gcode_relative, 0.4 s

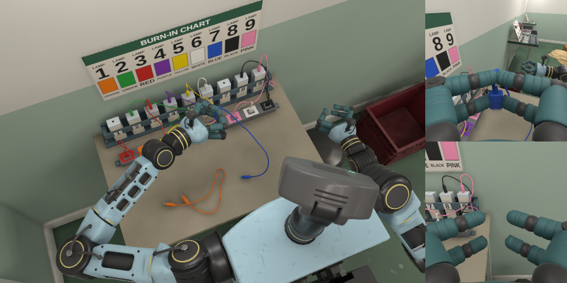R 420 -363 977, 100 0 -9, 0 -100 0, 22, tips 19 -19 109, 19 19 109, -19 19 109, -19 -19 109. L 441 14 1183, 33 -93 -14, -94 -33 2, 0, tips 19 5 106, 19 -5 106, -19 -13 107, -19 13 107. Base. Camera -37 220 2125, 39 -14 -91, -37 -93 -1

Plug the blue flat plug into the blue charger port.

T1 G91 G1 X0.0 Y0.0 Z0.0 A0.0 B0.0 C0.0 S21.8
T2 G91 G1 X58.8 Y41.4 Z-76.5 A-4.1 B-1.8 C18.0 S0.0
